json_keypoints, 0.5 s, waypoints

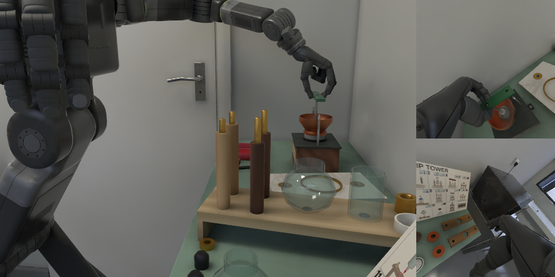R 288 -500 348, 0 0 -100, 50 -87 0, 96, tips 15 -12 123, 21 106 124, 4 106 125, -13 107 122, -28 104 102. L 587 278 226, 3 0 -100, -100 1 -3, 18, tips 15 -31 124, 23 -64 125, 6 -64 125, -11 -42 56, -22 -42 51. Base. Camera 440 -759 377, -15 95 -26, 99 15 -3
{"right": {"points": [288.5, -500.7, 468.3, 259.1, -450.2, 348.5, 317.2, -550.6, 348.1], "thumb": [15.0, -12.0, 123.1], "index": [21.1, 105.6, 124.2], "middle": [4.0, 106.3, 125.3], "ring": [-12.5, 106.7, 121.6], "little": [-28.1, 104.4, 102.2]}, "left": {"points": [583.5, 278.4, 345.5, 568.2, 278.4, 224.9, 606.4, 278.1, 226.1], "thumb": [15.2, -30.8, 123.9], "index": [23.5, -64.1, 124.9], "middle": [6.0, -64.0, 124.7], "ring": [-10.5, -42.4, 55.9], "little": [-22.0, -41.6, 50.8]}, "base": [0.0, 0.0, 0.000]}

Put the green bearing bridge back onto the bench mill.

{"right": {"points": [287.5, -500.1, 468.7, 258.3, -449.7, 348.9, 316.4, -550.0, 348.6]}, "left": {"points": [583.1, 278.5, 338.2, 575.6, 278.1, 217.9, 599.0, 278.2, 218.7], "thumb": [16.2, -45.9, 119.3], "index": [22.6, -56.9, 122.9], "middle": [5.6, -56.8, 121.7], "ring": [-10.8, -42.6, 55.6], "little": [-21.3, -41.0, 51.5]}, "base": [-0.7, 0.0, 0.000]}
